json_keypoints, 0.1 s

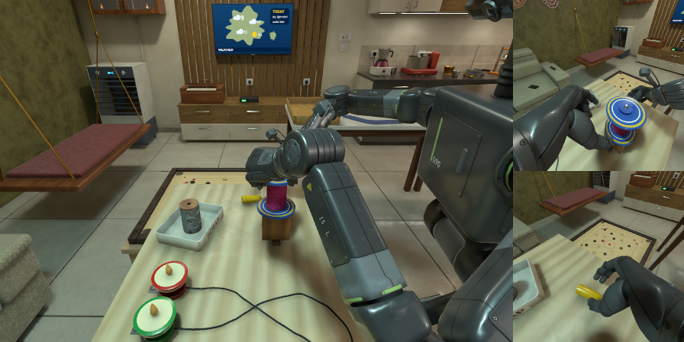R 536 -190 75, 44 34 -83, 46 -88 -12, 38, tips 15 21 124, 23 73 125, 6 74 125, -10 40 66, -22 39 60. L 465 45 239, -11 -59 -80, -94 32 -11, 50, tips 15 -3 124, 15 -91 126, 6 -43 74, -10 -40 66, -21 -39 60. Base. Camera 422 574 537, 13 -87 -47, -99 -15 0
{"right": {"points": [483.2, -231.3, 174.4, 522.4, -165.0, 78.0, 549.0, -215.9, 71.1], "thumb": [15.0, 20.5, 124.3], "index": [23.3, 72.9, 125.3], "middle": [5.9, 73.8, 124.9], "ring": [-9.9, 39.9, 66.3], "little": [-21.6, 39.0, 59.7]}, "left": {"points": [478.6, 115.4, 334.7, 432.3, 56.1, 234.9, 497.7, 33.6, 242.2], "thumb": [15.3, -2.7, 124.4], "index": [14.9, -91.1, 125.7], "middle": [6.1, -43.3, 74.1], "ring": [-9.7, -40.4, 66.0], "little": [-21.5, -39.1, 59.6]}, "base": [0.0, 0.0, 0.000]}

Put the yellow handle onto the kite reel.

{"right": {"points": [483.0, -228.0, 165.2, 529.8, -161.8, 72.1, 551.6, -215.1, 63.4], "thumb": [14.9, 20.5, 124.3], "index": [23.4, 72.9, 125.4], "middle": [5.9, 74.0, 124.9], "ring": [-9.9, 39.9, 66.4], "little": [-21.4, 39.0, 59.8]}, "left": {"points": [477.3, 134.1, 301.6, 430.4, 58.5, 213.9, 497.8, 41.5, 220.2], "thumb": [15.9, -2.4, 124.5], "index": [14.8, -90.6, 125.6], "middle": [6.1, -43.3, 74.2], "ring": [-9.7, -40.5, 65.5], "little": [-21.3, -39.4, 59.8]}}
